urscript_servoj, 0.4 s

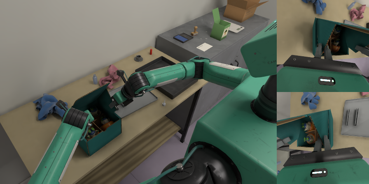R joints 67 17 -78 105 -139 79 77, 593 73 195, 50 29 -82, 19 -96 -23, 10. L joints 54 61 -61 120 -124 64 54, 588 251 195, 52 -26 -81, -12 -97 23, 10. Torso joints 697. Base. Camera 31 467 906, 52 -52 -68, -68 -74 4
servoj([1.1684, 0.3033, -1.3588, 1.8410, -2.4177, 1.3737, 1.3463]) # right
rq_move(232) # right
servoj([0.9355, 1.0662, -1.0689, 2.1009, -2.1676, 1.1117, 0.9504]) # left
rq_move(232) # left
set_torso([0.697])
set_base([0.000, 0.000, 0.0000])

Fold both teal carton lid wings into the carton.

servoj([1.1808, 0.2980, -1.3369, 1.8240, -2.3622, 1.3836, 1.3305]) # right
rq_move(234) # right
servoj([0.9879, 1.0611, -1.0919, 2.0814, -2.0989, 1.1346, 0.9296]) # left
rq_move(234) # left
set_torso([0.695])
set_base([0.000, 0.000, -0.0004])
